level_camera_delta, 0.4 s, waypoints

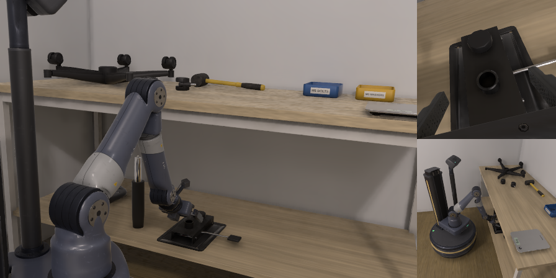R -64 598 1386, 31 63 71, 92 0 -39, 110. Camera 956, 1 21 98, 100 -3 0

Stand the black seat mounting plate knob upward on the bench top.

R528571570499501500500
